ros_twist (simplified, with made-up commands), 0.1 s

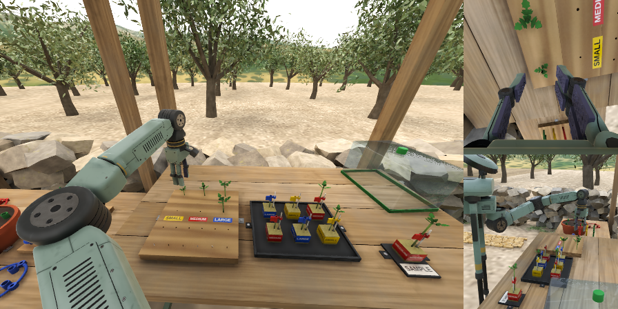R 814 -28 95, 0 0 -100, -80 60 0, 47. Base. Camera 242 -32 479, 83 -32 -46, -35 -94 0

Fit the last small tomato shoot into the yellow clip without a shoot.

twist: {linear: {x: 0.000, y: 0.011, z: -0.021}, angular: {x: 0.03, y: 0.05, z: 0.05}}
gripper: {position: 0.047}
cmd_vel: {linear: {x: 0.000, y: 0.000}, angular: {z: 0.00}}
